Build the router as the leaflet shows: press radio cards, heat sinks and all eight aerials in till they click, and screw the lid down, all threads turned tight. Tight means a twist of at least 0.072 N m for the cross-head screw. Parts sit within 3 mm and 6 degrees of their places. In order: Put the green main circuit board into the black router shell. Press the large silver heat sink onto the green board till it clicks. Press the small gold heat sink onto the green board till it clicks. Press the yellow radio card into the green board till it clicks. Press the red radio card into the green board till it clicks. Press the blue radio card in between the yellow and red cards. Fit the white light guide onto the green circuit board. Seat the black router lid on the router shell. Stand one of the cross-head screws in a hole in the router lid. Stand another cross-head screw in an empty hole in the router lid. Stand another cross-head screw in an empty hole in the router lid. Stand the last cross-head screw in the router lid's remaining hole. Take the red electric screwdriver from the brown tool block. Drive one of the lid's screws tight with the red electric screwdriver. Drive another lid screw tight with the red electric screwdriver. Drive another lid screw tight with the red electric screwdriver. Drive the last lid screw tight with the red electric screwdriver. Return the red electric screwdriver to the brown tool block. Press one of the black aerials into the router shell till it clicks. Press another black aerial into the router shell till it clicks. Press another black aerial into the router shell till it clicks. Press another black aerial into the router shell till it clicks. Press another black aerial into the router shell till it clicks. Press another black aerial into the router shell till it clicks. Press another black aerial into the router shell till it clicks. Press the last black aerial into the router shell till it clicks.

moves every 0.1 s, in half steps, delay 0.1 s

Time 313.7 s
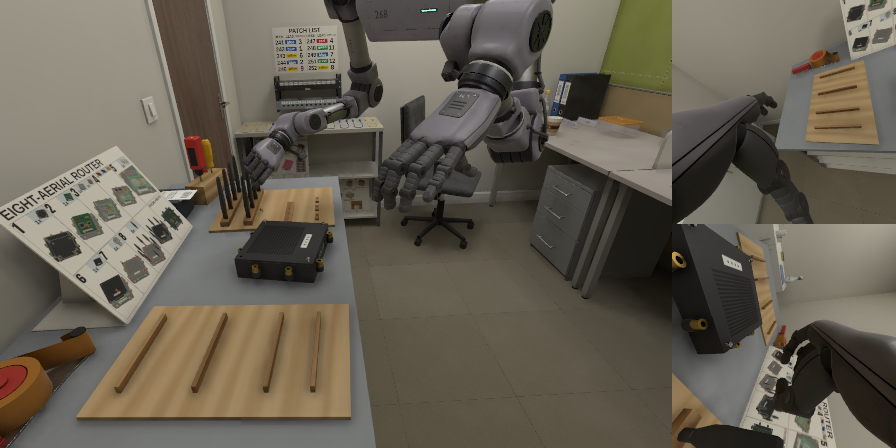C528 R440582475432571483506482402010t515529608i522564610m505543574r489540566l473537560e528538561 L535545362500600500582500558096t515537607i529368604m505367605r481367601l455375582e592545427

R488470538501562477500
R490480542498568475500
R494490548495578472500
R500502550489584469500
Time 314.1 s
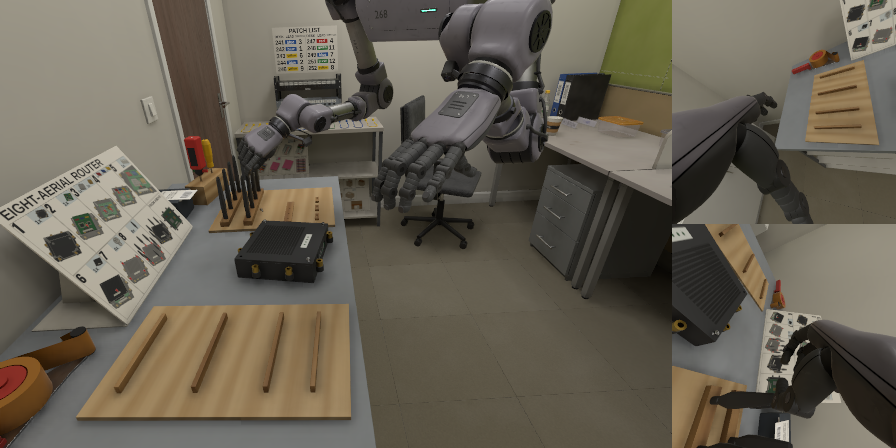C528 R439578486447584512455484412010t515529608i522564610m505543574r489540566l473537560e535539553 L535545362500600500582500558096t515537607i529368604m505367605r481367601l455375582e592545427

R506516551483586469500
R511530549479586473500
R517542547475586478500
R518550543473584482500
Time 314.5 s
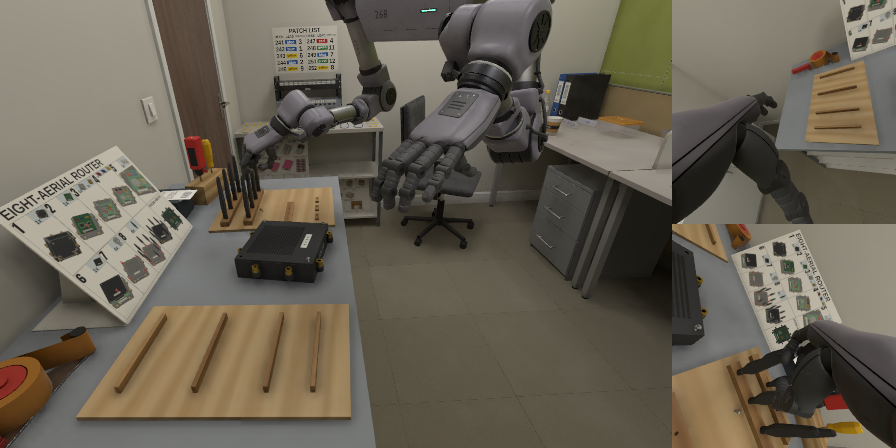C528 R442584497478595521409488461010t515529608i522564610m505543574r489540566l473537560e536540550 L535545362500600500582500558096t515537607i529368604m505367605r481367601l455375582e592545427

R519556541469586486500
R517558536468586493500
R513558530468584499500
R508558526467584505500
